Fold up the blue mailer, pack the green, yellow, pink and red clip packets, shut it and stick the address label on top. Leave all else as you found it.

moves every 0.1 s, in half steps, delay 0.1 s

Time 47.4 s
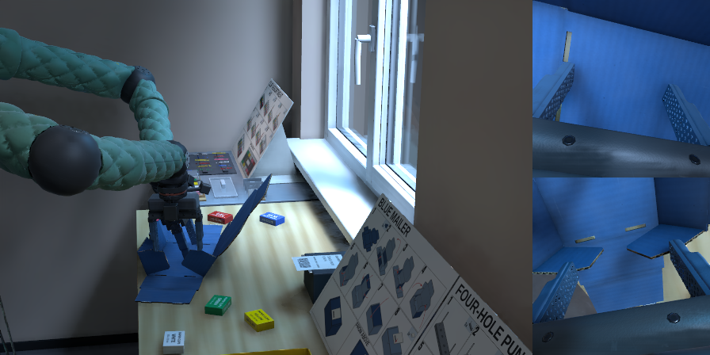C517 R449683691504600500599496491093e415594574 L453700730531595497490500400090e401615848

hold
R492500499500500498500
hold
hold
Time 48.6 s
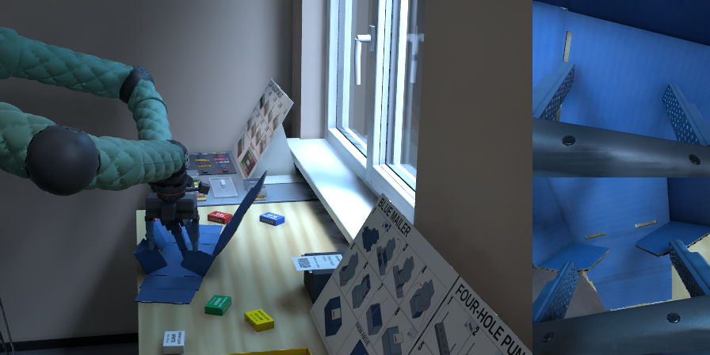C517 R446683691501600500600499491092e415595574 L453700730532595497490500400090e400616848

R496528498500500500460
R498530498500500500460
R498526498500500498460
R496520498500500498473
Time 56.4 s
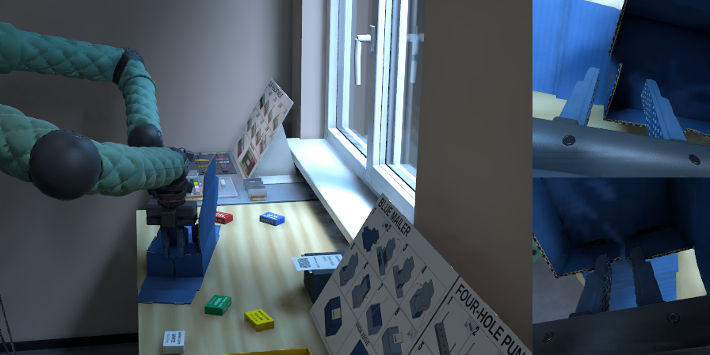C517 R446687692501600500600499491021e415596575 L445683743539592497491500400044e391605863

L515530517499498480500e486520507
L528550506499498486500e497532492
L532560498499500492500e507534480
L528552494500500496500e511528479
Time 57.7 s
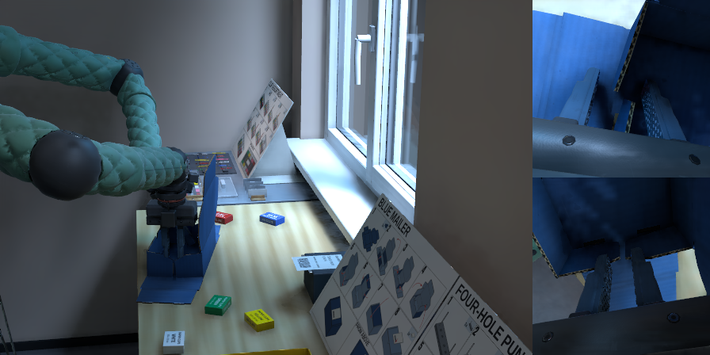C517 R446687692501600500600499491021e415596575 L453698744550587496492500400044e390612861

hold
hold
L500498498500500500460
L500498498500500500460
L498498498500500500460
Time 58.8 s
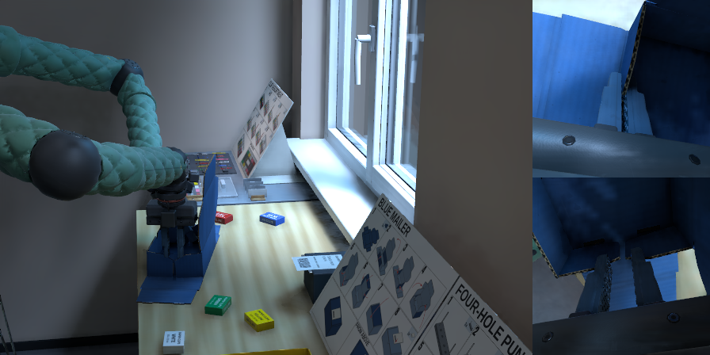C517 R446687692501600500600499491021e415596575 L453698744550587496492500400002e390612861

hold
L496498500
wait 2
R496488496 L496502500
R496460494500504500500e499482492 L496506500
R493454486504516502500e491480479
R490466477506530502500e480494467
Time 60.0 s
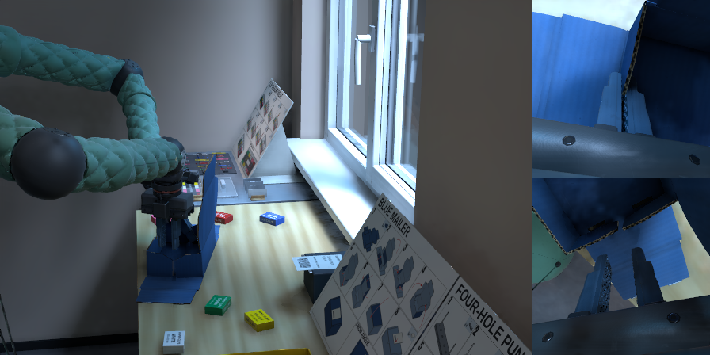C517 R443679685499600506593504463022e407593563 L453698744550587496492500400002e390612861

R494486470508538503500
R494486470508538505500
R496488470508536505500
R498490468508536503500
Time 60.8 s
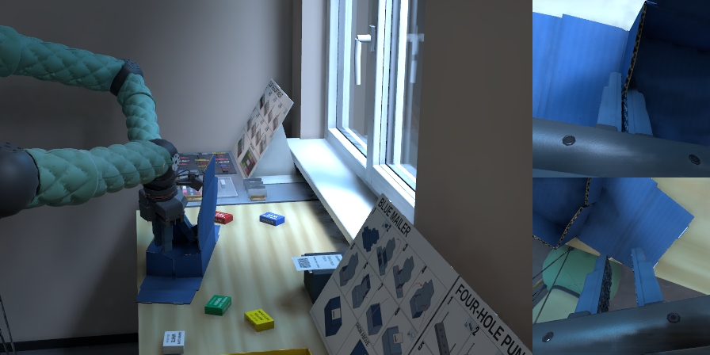C517 R442674672500598519558516420022e392594547 L453698744550587496492500400002e390612861

R502490468508538503500e468500472
R500490468508538503500
R500490470508536503500
R500490470508536503500
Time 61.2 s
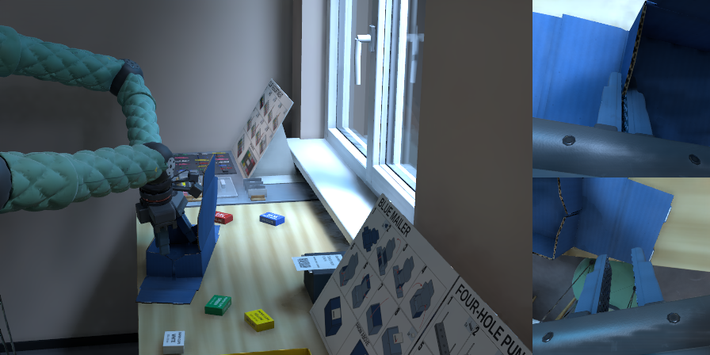C517 R443672664503597525532522408022e383594540 L453698744550587496492500400002e390612861

R498494470506536506500
R498496472506534506500 L498506500498500500500
R498500470508536503500 L498506502484500503500
R496502472508534501500 L498506504470500504500
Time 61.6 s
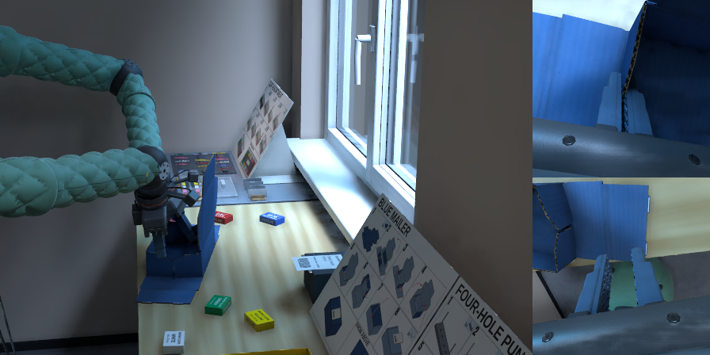C517 R443671658507595529505528404022e375594534 L453698744550586494492498400002e388613863

R495502484504520502500 L499506508464500504500e456504537
L499506510462500504500e456502535
R500498502 L499506510460500505500e456504533
L499506508464500504500e460508529
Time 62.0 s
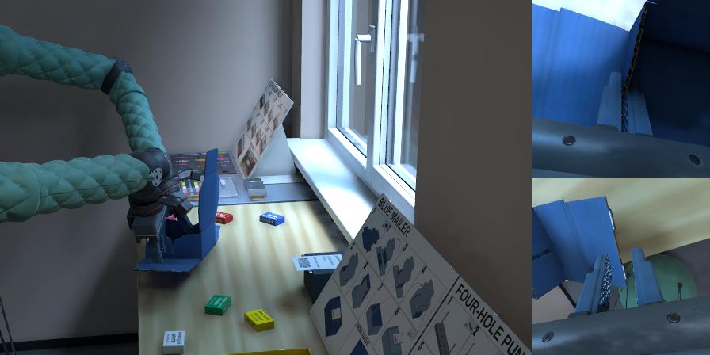C517 R443672654510595530493531405022e372595533 L453698745548583471492471405002e377613872

L498506506478498501500e479506513
L498504504492498501500
L498504500
hold
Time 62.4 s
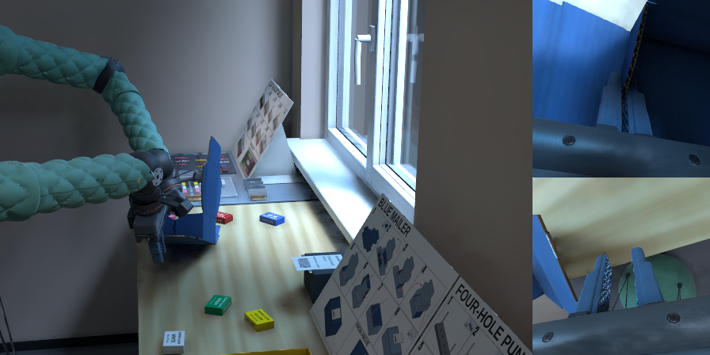C517 R443672654510595530493531405022e372594533 L453698745547579460493458409002e374613874

hold
hold
R498496502
R496496502
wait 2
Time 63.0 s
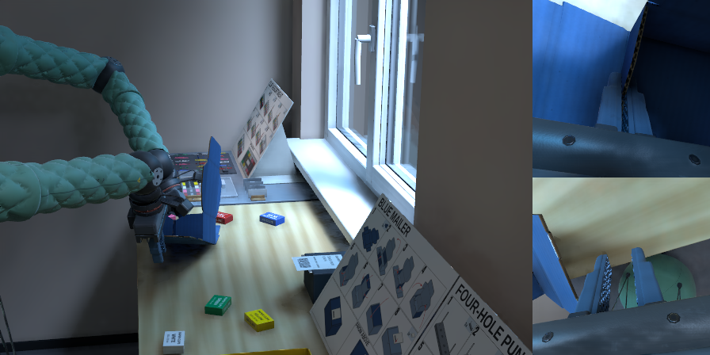C517 R443672655510595530493531405022e372594533 L453698745547579460493458409002e374613874

hold
R498498502500500500528
hold
hold
R498496500
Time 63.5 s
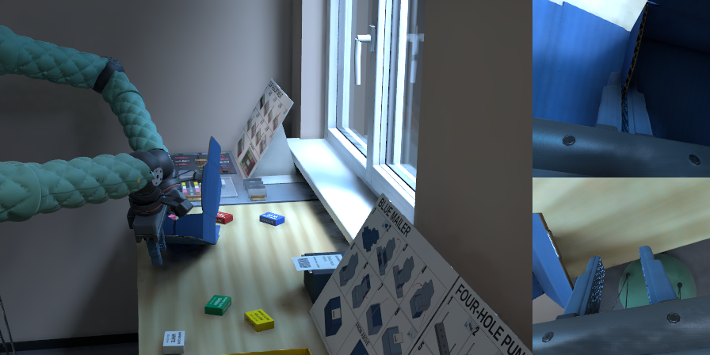C517 R443672655510595530493531405050e372595533 L453698745547579460493458409002e374613874

hold
hold
R501508514508500499500
R502524536522500499500e507520508
R503526548532500498500
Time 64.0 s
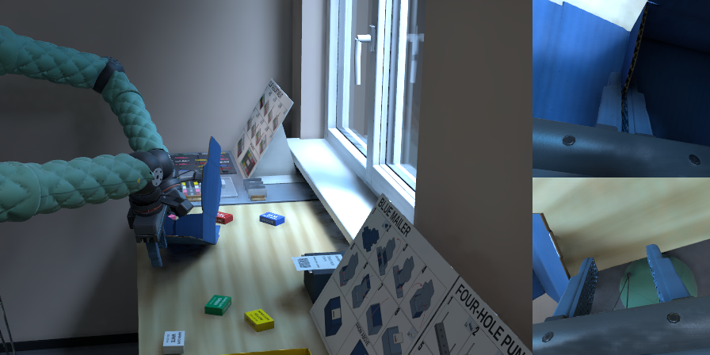C517 R443674657510593535493536407050e372596533 L453698745547579460493458409002e374613874

R503514544536500498500 L498504500502500500500
R501506540534500498500 L498506494510502499500
R501502538526502496500 L498506494522500499500
R503500538514502497500 L498506494530500498500
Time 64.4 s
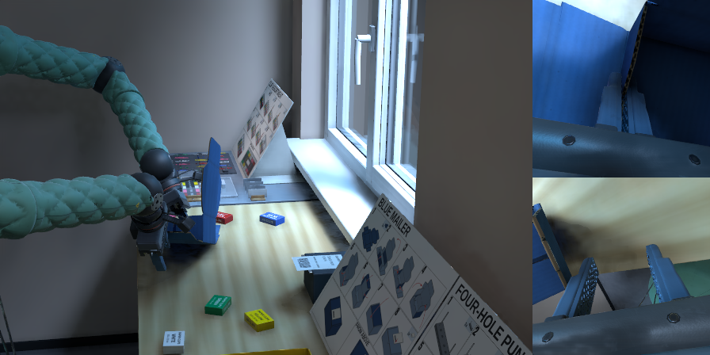C517 R444677666511581557494558419050e370602533 L453698746548581465492464407002e376613872

R503508544500500500500 L498506494536500498500
R503528550492500501500 L498508494538500500500
R504554556488500501500e564532552 L498510494540498499500e564502444
R502566554488500501500e562534554 L498510494532500500500
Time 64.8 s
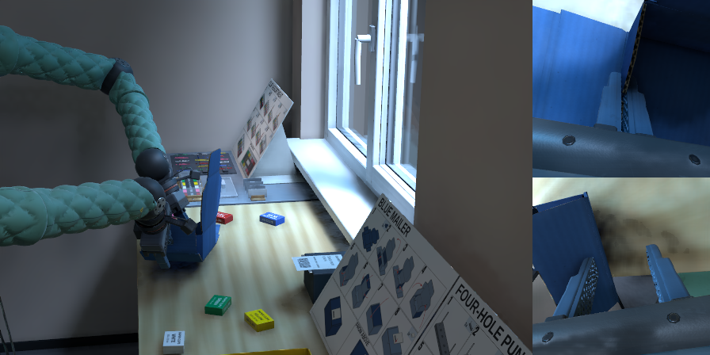C517 R445682675512581557494558419050e379607540 L453698745550586487492490401003e387612864

R503556544 L498510496516500501500
R500526528506500500500 L498508500506500502500
R497482510522500499500
R497468512524500498500 L498508496
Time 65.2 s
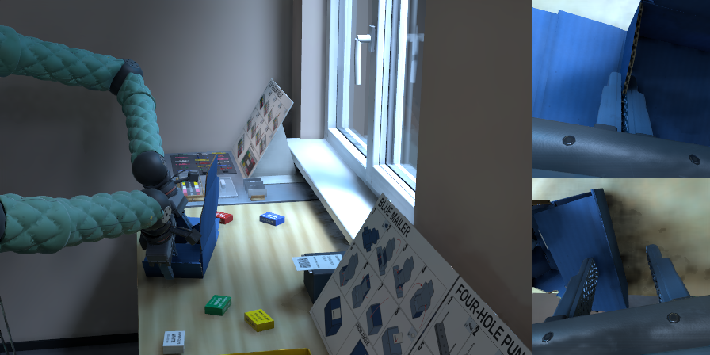C517 R445689682512580559494559420050e380611542 L453698744550586496492501400003e390612861

R500474524516500497500
R501490540
R501502546496500500500 L498508500504500500500
R500506538482500501500e551500541
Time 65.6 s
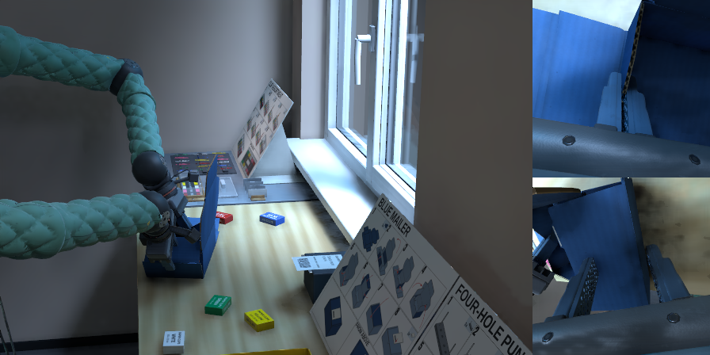C517 R446685688513574566495567426050e383613545 L453698744550587497492501400002e390612861

R500506528470500502500
R499506518464500502500
R499508514464500502500
R499508512464500502500
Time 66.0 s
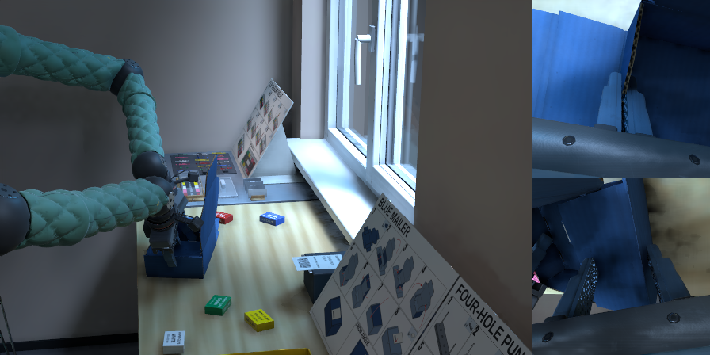C517 R446687694511587548494549413050e394611555 L453698744550587497491501400002e390612861

R501510514462500503500
R499516514462500503500e565490572
R501522514462500503500e565488578
R499526510462502503500e559494578
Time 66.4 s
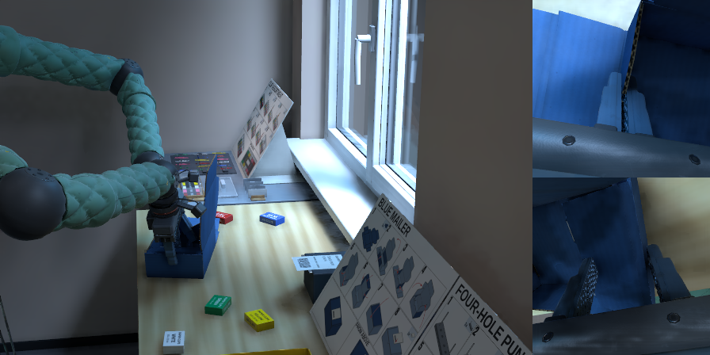C517 R446689696509597523493524403050e407607567 L453698744550587497491501400002e390612861

R498528506462502503500e555496578
R498528494470500502500
R497530480
R496526474
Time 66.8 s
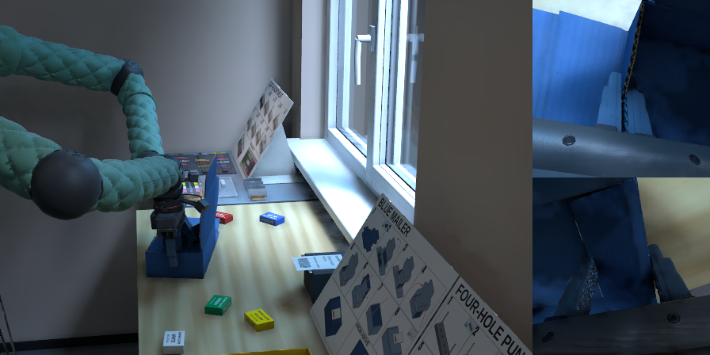C517 R446695696508600499493500400050e414607577 L453698744550587497492501400002e390612861

R496514476
R497506486
hold
hold
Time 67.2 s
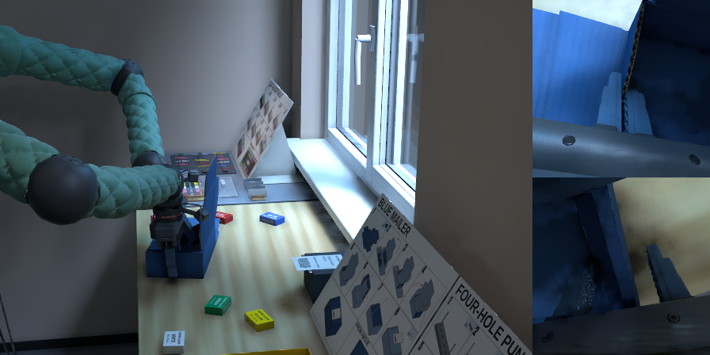C517 R446698693508600500492500400050e412607575 L453698744550586497492501400002e390612861

hold
R498498498500500500495
hold
R498498496498500500495
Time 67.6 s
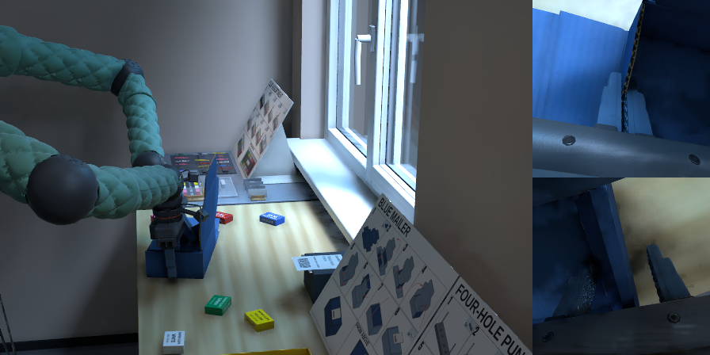C517 R446698693508600500492500400047e412607575 L453698744550586497492501400002e390612861

R498498496498500500495
hold
R500498500500500500495
hold
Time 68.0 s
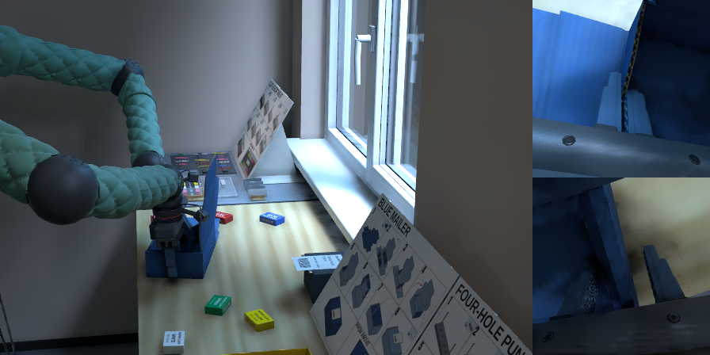C517 R446698692507600499492500400041e412607575 L453698744550586497492501400002e390612861

R498498498500500500495
hold
R498498498500500500495
hold
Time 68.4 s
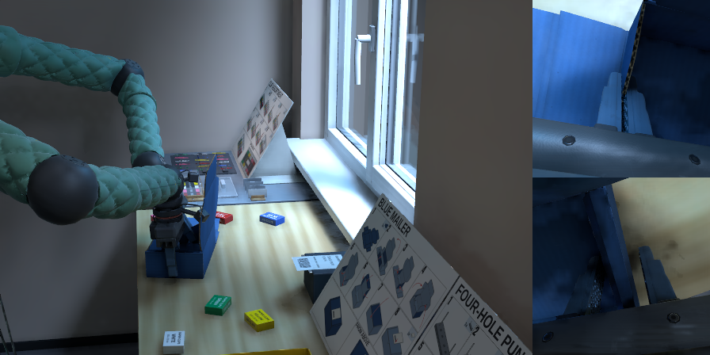C517 R446698692507600499492500400031e412607575 L453698744550586497492501400002e390612861

R498498498500500500495
hold
R498498498500500500495
hold
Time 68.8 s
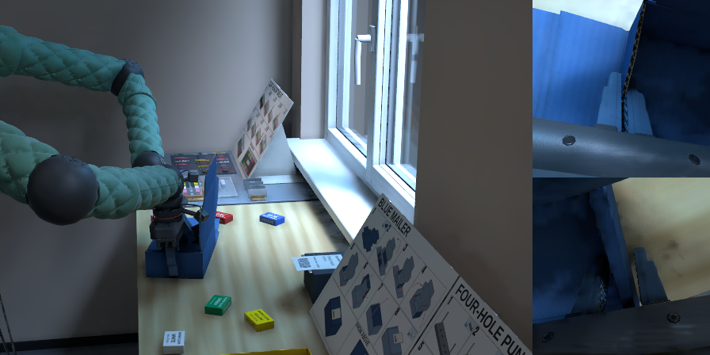C517 R446698693507600500492500400022e412607575 L453698744550586497492501400002e390612860

R500498496500500500495
hold
R498498496498500500495
hold
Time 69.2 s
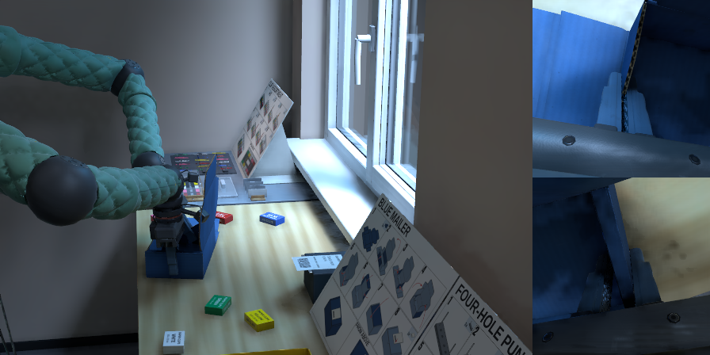C517 R446698693507600500492501400019e412608575 L453698744550587497492501400002e390612860

R498498498498500500495
R498498498498500500504
hold
R500498498496500500504
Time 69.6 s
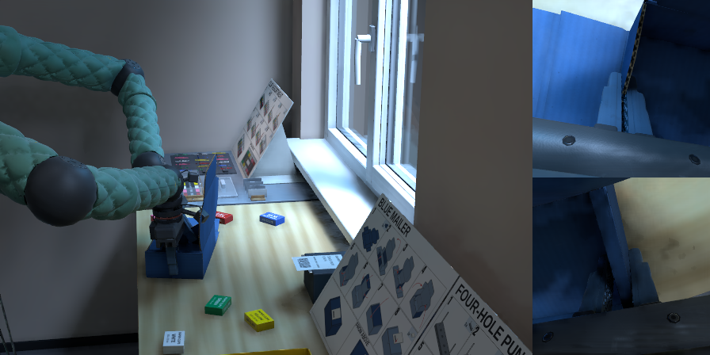C517 R446698692507600501492501400017e412608575 L453698744550587497492501400002e390612860

hold
hold
hold
R498498498498500500504
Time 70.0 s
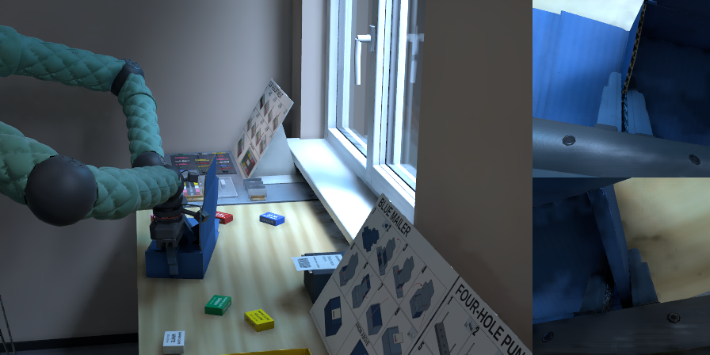C517 R446698692507600500492501400016e412608575 L453698744550587497492501400002e391612860

hold
hold
R498498500498500500504
R498498500498500500490
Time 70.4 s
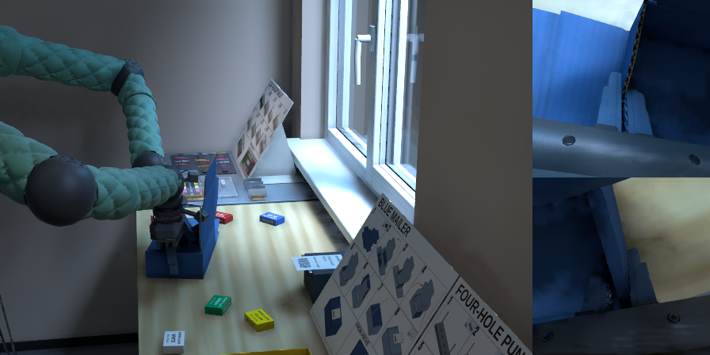C517 R446698692507600500492501400014e412608575 L453698744550587497492501400002e390612860

hold
hold
hold
R498508502500500500497
R498516502
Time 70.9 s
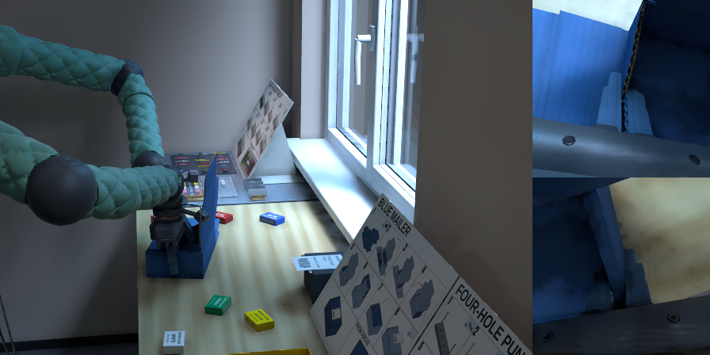C517 R446698692507600499492500400009e412607575 L453698744550586497492501400002e390612861

R498522502
R498528502500500500504
R498530502
R498530502502500500504
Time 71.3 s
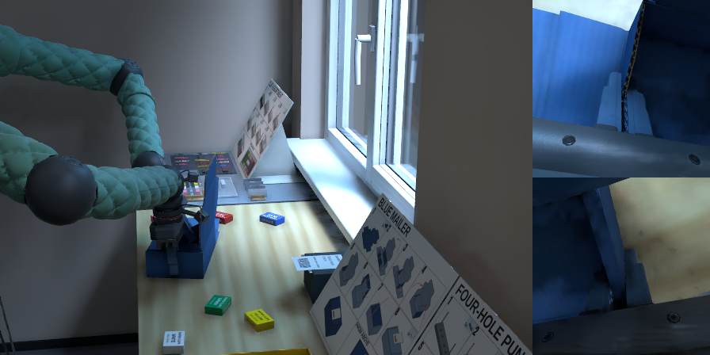C517 R446698692508600499493499400009e412608576 L453698744550586497492501400002e390612860

hold
R498522502
R496510502
R496502502
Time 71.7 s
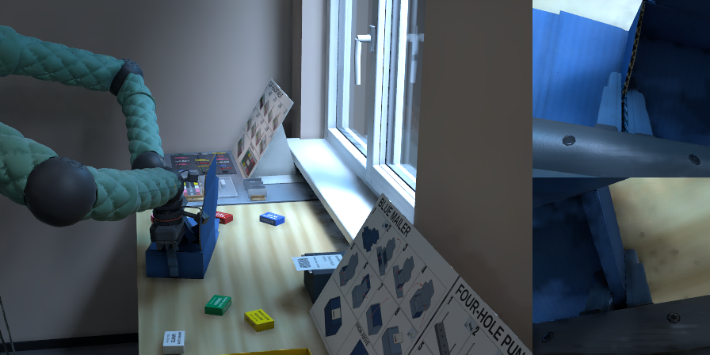C517 R446699692508600499493499400009e412609576 L453698744550586497492501400002e390612861

R496500502
hold
hold
R496498502502500500490 L498506500502498500522
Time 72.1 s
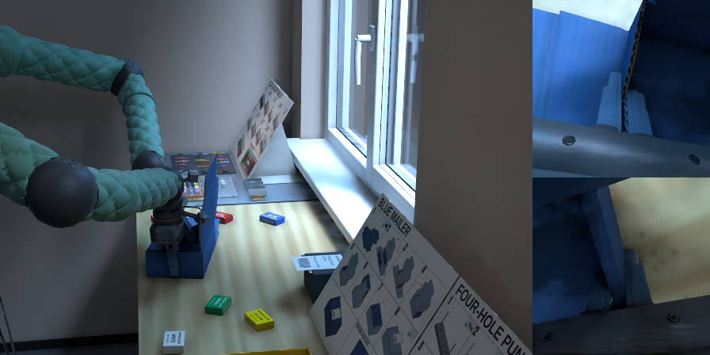C517 R446699692508600499493499400009e412609575 L453698744550586497492501400002e390612861

Re505498508
hold
hold
hold
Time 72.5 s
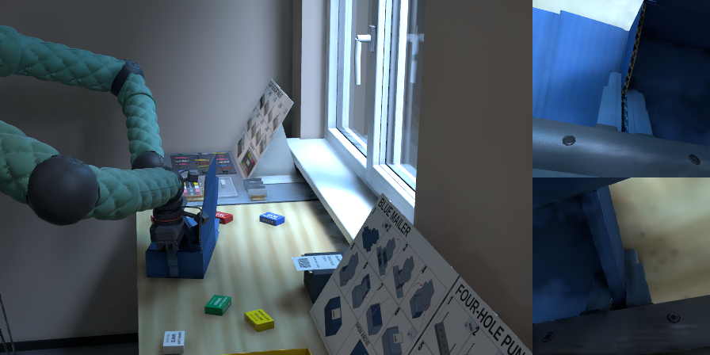C517 R446699692508600499493499400009e412608576 L453698744550586497492501400002e390612861

hold
R498498500500500500500
L498498500502500500500
R498500500 L490482501
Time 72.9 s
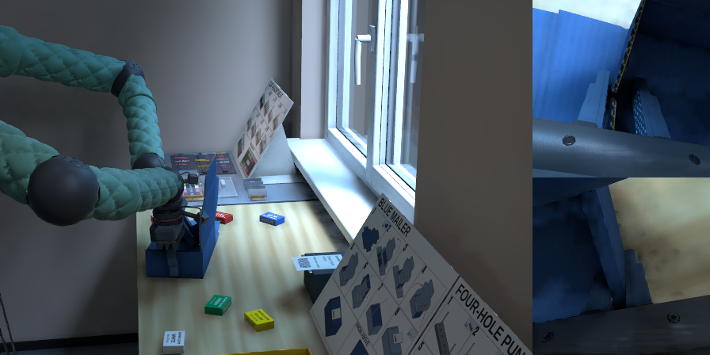C517 R446699692508600499492500400009e412608575 L453699744550587498492502400024e391613860

R498504498 L474454500
R498506498 L462434501e497474514
L458430501e497472514
L474430508497502508500e491464521
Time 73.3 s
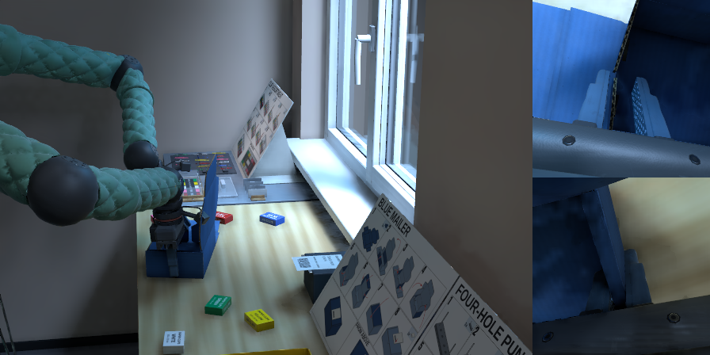C517 R446699692508600499493500400009e412608575 L446687744550586498492502400024e389608864

L504426524489504521500e482446533
L521438547482504529500e465440546
L523458577480504533500e446444558
L518474595480504531500
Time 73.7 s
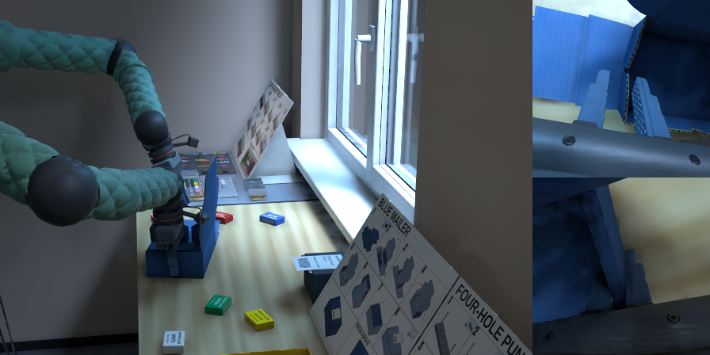C517 R446699692508600499492500400009e412608576 L449675755532594487490490401024e380595874

L519478599480504531500
R498506496508500499500 L517484601482504531500
R498506494524500498500 L515490597482504531500
R497506492536500498500 L509494576486502523500
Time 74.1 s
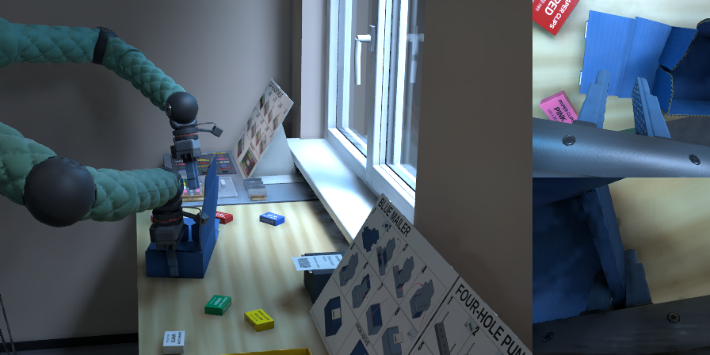C517 R446699692509599507493508401009e409609571 L452672777509596472492473404024e366590885

R495506492538500497500 L504494534493502511500
R495506492538500497500e450520449
R497506492540500497500 L498500498
R500506494528500498500
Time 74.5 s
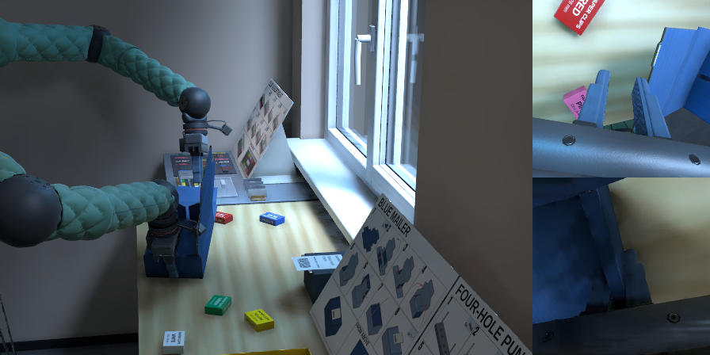C517 R446699691510593536494537407009e397613558 L453672782505595469492469405024e363590886

R498506496512502499500
hold
hold
hold
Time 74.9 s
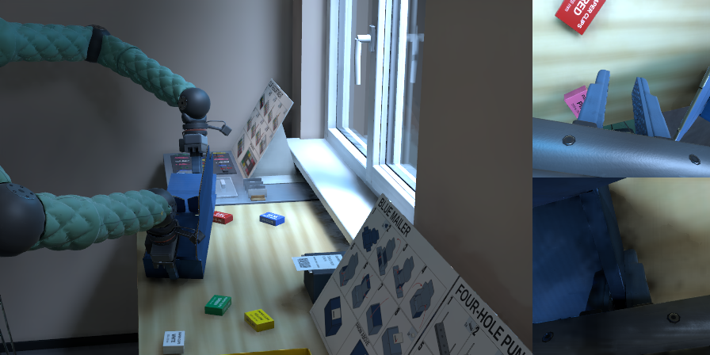C517 R446699691511590541493542410009e394614556 L453672782505595469492469405024e363590886

hold
hold
L498496496
hold
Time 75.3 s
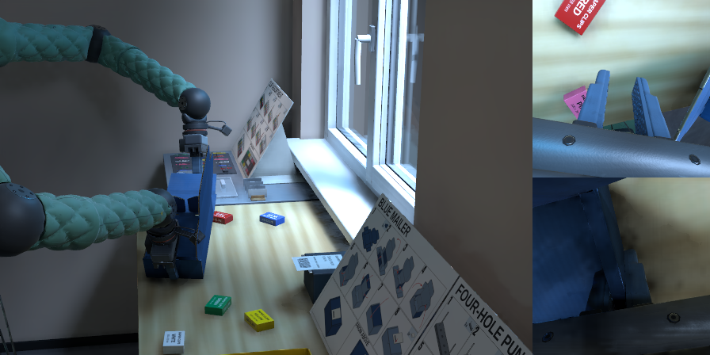C517 R446699691511590542493542410009e394614556 L453672782505595469492469405024e364590886

hold
hold
L500496498500500500526
hold
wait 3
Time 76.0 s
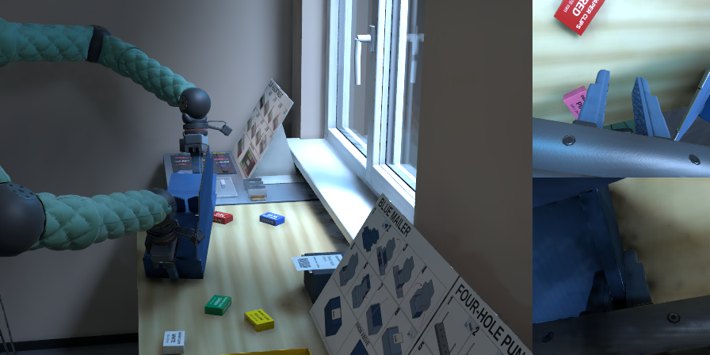C517 R446699691511590541493542410009e394614556 L453672782505595469492469405024e364590886

hold
hold
hold
L497508486492500501500
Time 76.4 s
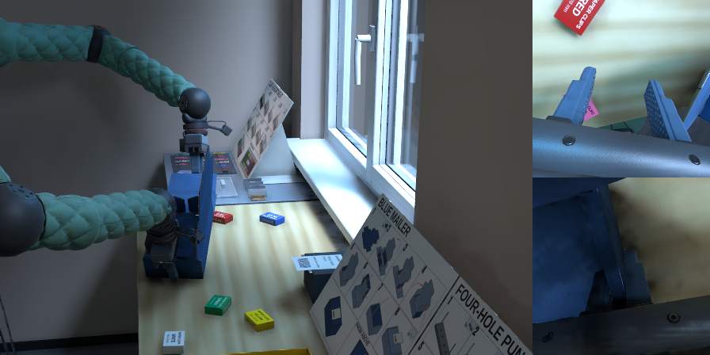C517 R446699691511590541493542410009e394614556 L453672782505595469492469405050e364590886

L496524464478500503500e511520491
L495528454466500504500
R498506498496500500500 L495514456462500503500
R498506500488500501500 L495502462468500500500
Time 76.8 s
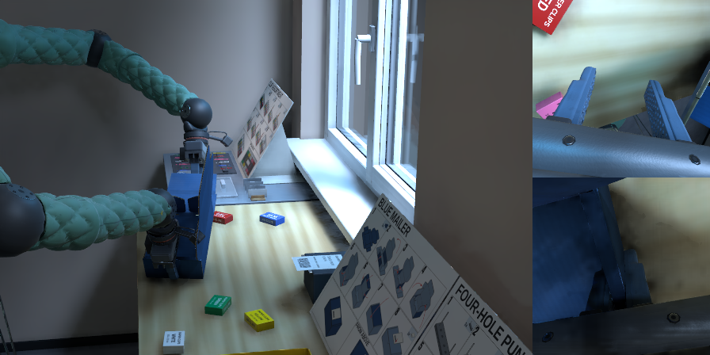C517 R446699691511591541493541409009e395614556 L452677773502586449493449414050e363595886

R498506500478500503500 L496496464476498502500
R498506502470500504500 L496500462486500501500
R498506502466500504500 L495508456498500498500
R498508502464500504500e559484566 L495528448508500499500
